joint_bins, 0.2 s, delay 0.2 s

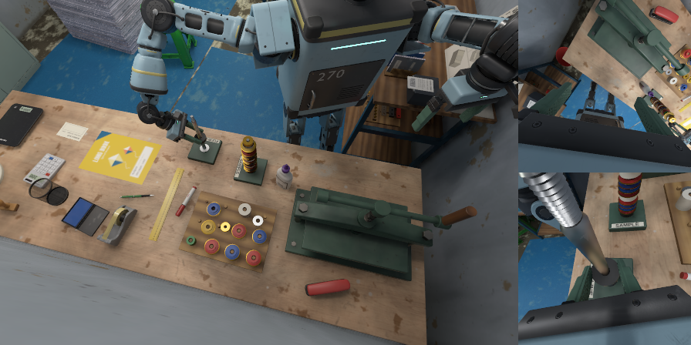R joints 62 118 -107 96 -27 68 -138, 86 -551 119, 17 69 -71, 97 -23 1, 43. L joints 121 14 -75 74 -71 115 -112, 427 61 496, 0 0 -100, 0 -100 0, 110. Torso joints 521. Base. Camera 694 -418 985, -42 7 -91, 20 98 -1

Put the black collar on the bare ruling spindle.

132 116 113 119 136 123 118 135 128 128 128 129 128 128 128 255 128 128 128 128
